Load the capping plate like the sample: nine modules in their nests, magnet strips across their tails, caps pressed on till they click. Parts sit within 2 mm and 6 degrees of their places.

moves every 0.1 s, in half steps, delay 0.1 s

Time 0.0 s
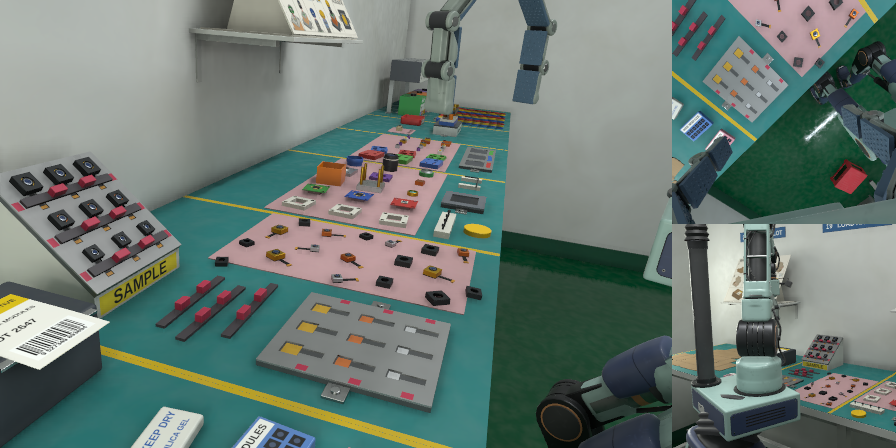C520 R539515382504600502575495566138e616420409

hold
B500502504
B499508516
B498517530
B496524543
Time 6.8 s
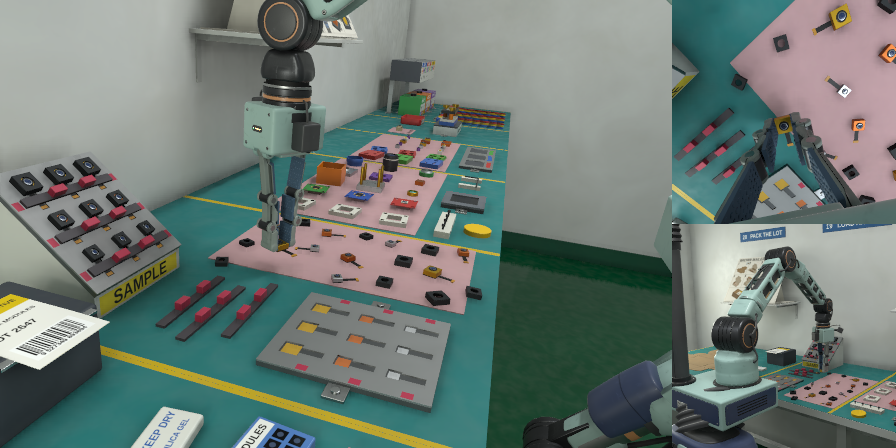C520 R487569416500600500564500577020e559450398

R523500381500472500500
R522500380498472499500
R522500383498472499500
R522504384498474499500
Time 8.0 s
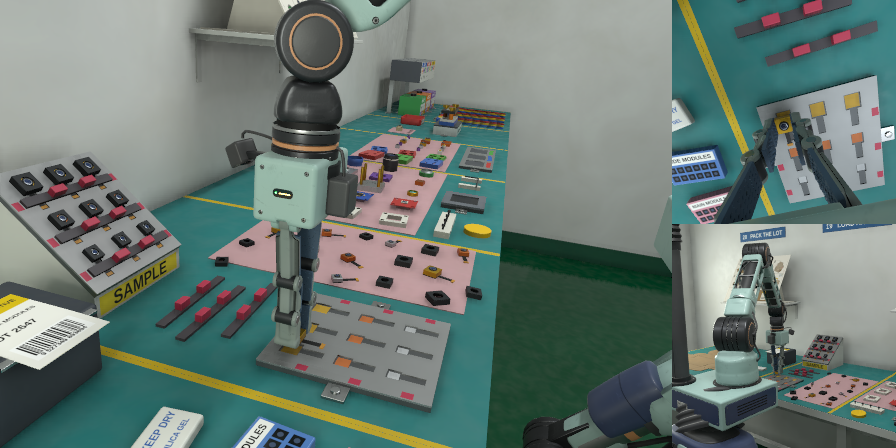C520 R495573371500600500532500595020e562447381

hold
R499510502
R498518504
R496518503
R498510499
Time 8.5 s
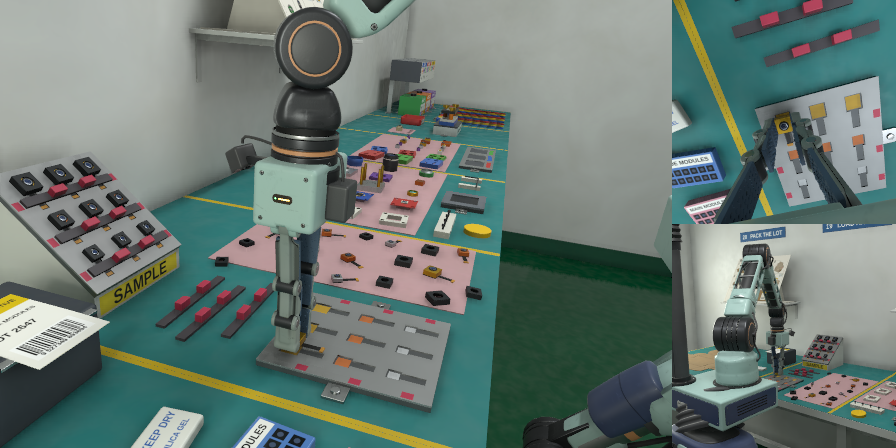C520 R495575371500600500532500595020e561448381

R500508500
R500508500502500501500
R500504500
R500502500
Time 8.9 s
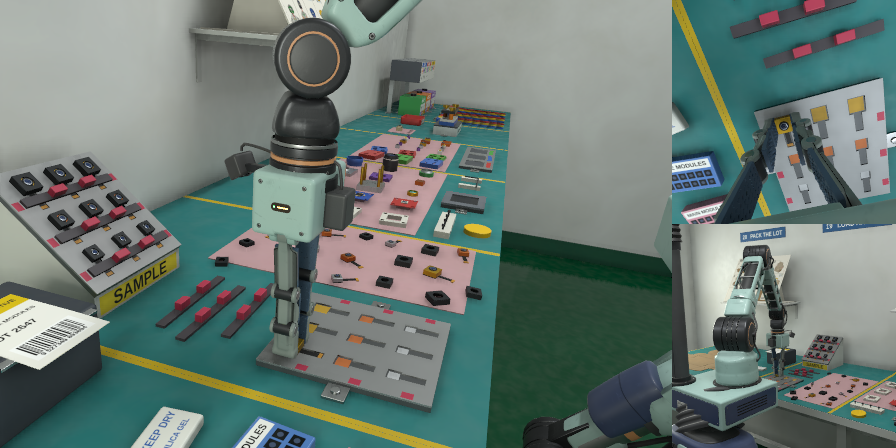C520 R495576371500600500532500595020e561449380

hold
hold
R500502500500500500511
hold
hold
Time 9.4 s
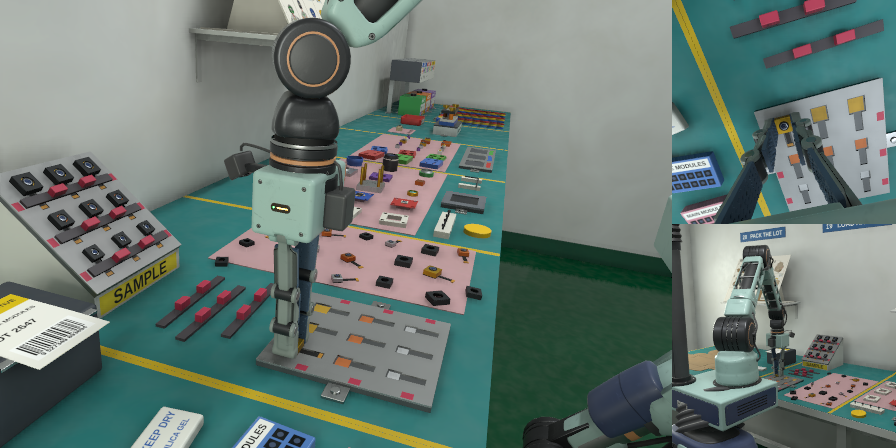C520 R495576371500600500532500595024e561449380

hold
R501492503
R501478503
R503468506
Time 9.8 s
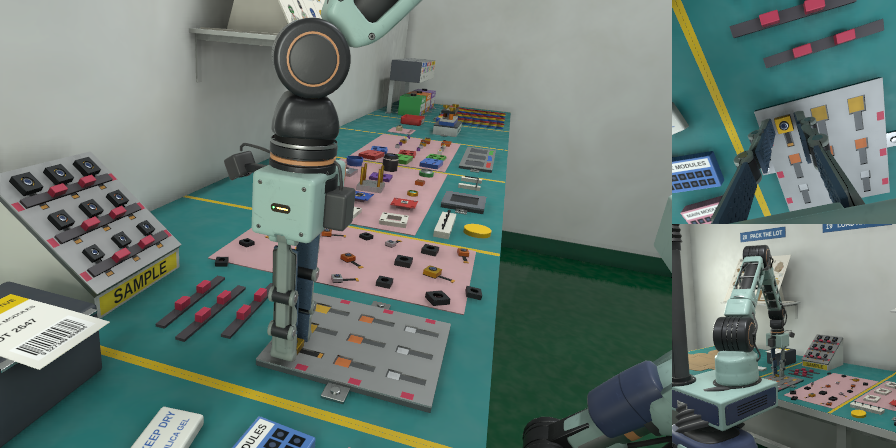C520 R495575371500600500532500595031e562448380

R512464516500502500500
R531472535500504500500
R548486558500508500500
R564498575500512500500
